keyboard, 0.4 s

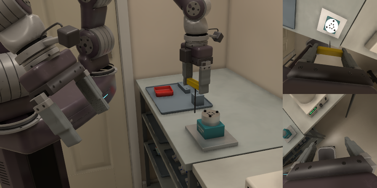R -110 223 433, 48 87 -10, -34 8 -94, 94. L 142 302 779, -1 100 0, 39 0 -92, 75. Base. Camera 503, -3 38 92, 100 7 0

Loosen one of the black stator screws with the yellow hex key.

R> d1 L> d47 f4 w6 e10 x10
